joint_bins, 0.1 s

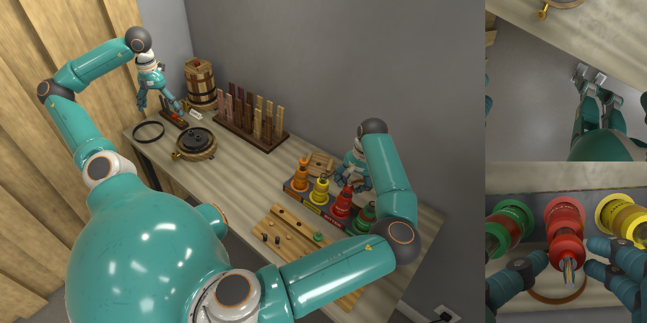R joints 96 53 -68 73 94 -94 -48, 575 -200 1004, 1 3 -100, 0 100 3, 31, tips 0 -24 144, 12 25 146, -12 23 146. L joints 123 111 -79 116 -60 110 -29, 306 398 1173, 0 0 -100, 42 -91 0, 126, tips 0 75 145, 12 -74 147, -12 -74 147. Torso joints 467. Base. Camera -46 -370 1726, 47 51 -72, 70 -72 -5

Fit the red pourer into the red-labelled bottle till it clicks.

131 128 129 126 129 124 127 96 128 129 128 128 128 128 128 128 128 128 128 128 128 128 128 128 255 128 128 128 128 128 128 128 128 128 128 128 128 128
